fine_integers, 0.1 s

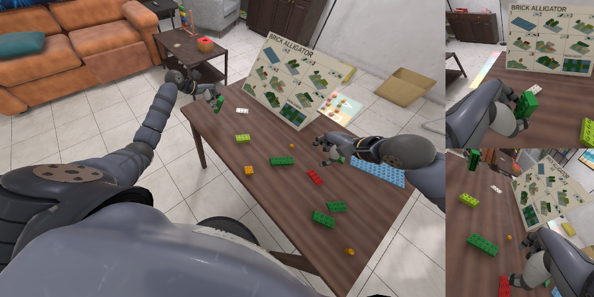R 482 -190 121, -3 9 -100, 91 40 1, 33, tips 15 13 124, 15 80 125, 6 43 74, -10 40 66, -21 39 60. L 626 251 87, -7 -60 -79, -99 12 -1, 15, tips 15 -26 124, 15 -66 125, 7 -45 63, -10 -42 56, -22 -42 51. Base. Camera 115 26 573, 50 20 -84, 37 -93 0
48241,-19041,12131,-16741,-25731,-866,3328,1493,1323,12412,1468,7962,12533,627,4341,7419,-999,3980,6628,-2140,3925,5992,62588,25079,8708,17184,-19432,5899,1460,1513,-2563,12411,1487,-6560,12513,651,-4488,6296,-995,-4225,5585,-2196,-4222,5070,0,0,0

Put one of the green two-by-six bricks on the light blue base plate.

48250,-19045,12126,-16740,-25730,-870,3349,1499,1284,12409,1474,8035,12530,630,4349,7384,-1001,3984,6643,-2116,3927,5994,62499,23678,8669,18147,-20509,4663,0,1886,-5761,11210,2083,-3457,11208,649,-4440,6325,-1007,-4245,5575,-2160,-4224,5055,-1,0,5
